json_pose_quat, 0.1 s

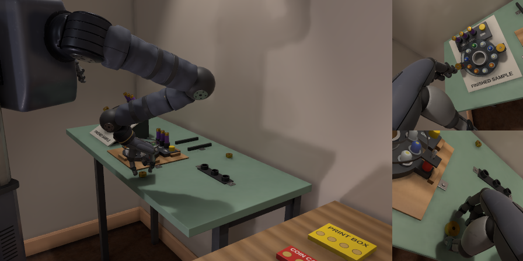R 343 -153 23, 0 0 -100, 86 -50 0, 23, tips 15 21 124, 15 74 125, 6 44 74, -10 40 66, -21 39 60. L 461 315 274, 1 0 -100, -99 17 -1, 96, tips 15 12 123, 21 -106 124, 4 -106 125, -13 -107 122, -28 -104 102. Base. Camera -576 -920 526, 82 49 -29, 52 -86 1
{"right": {"position": [0.343, -0.153, 0.023], "rotation": [0.001, -0.867, -0.499, 0.001], "gripper": 0.023, "thumb": [0.015, 0.021, 0.124], "index": [0.015, 0.074, 0.125], "middle": [0.006, 0.044, 0.074], "ring": [-0.010, 0.040, 0.066], "little": [-0.021, 0.039, 0.060]}, "left": {"position": [0.461, 0.315, 0.274], "rotation": [0.002, -0.644, 0.765, -0.002], "gripper": 0.096, "thumb": [0.015, 0.012, 0.123], "index": [0.021, -0.106, 0.124], "middle": [0.004, -0.106, 0.125], "ring": [-0.013, -0.107, 0.122], "little": [-0.028, -0.104, 0.102]}, "base": [0.000, 0.000, 0.000]}

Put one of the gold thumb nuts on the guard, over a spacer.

{"right": {"position": [0.343, -0.153, 0.017], "rotation": [0.001, -0.867, -0.499, 0.000], "gripper": 0.024, "thumb": [0.015, 0.021, 0.125], "little": [-0.021, 0.039, 0.059]}, "left": {"position": [0.461, 0.315, 0.273]}}
